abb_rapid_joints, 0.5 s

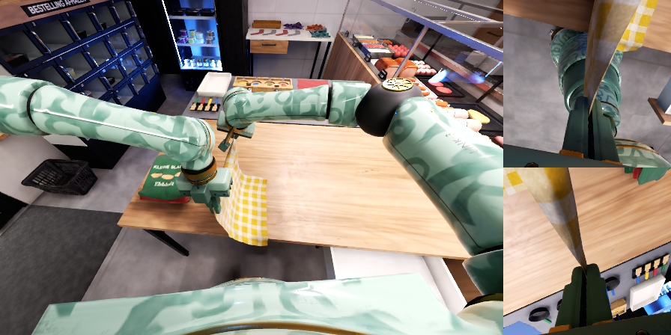R joints 91 8 -102 78 81 -73 115, 584 24 1069, 52 13 -84, 16 96 24, 2. L joints 103 28 -112 121 123 -78 100, 306 75 1063, -20 -8 -98, -15 -98 11, 2. Torso joints 442. Base. Head -4 52. Camera 111 -5 1473, 62 -4 -78, -7 -100 0
T_ROB_R: MoveAbsJ [91.4,8.0,-102.5,78.0,80.6,-72.5,114.7], vmax, fine, tool0;
T_ROB_R: g_MoveTo 2.3;
T_ROB_L: MoveAbsJ [103.4,27.8,-112.3,121.1,123.3,-78.0,100.2], vmax, fine, tool0;
T_ROB_L: g_MoveTo 1.9;
Set_torso [442.1];
Set_base [0.0,0.0,0.0];
Set_head [-4.1,51.6];

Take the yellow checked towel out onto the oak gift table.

T_ROB_R: MoveAbsJ [85.2,4.8,-103.9,73.7,69.4,-66.6,118.7], vmax, fine, tool0;
T_ROB_R: g_MoveTo 0.0;
T_ROB_L: MoveAbsJ [99.2,26.5,-116.8,117.6,119.3,-78.7,99.2], vmax, fine, tool0;
T_ROB_L: g_MoveTo 0.2;
Set_base [0.2,0.0,0.0];
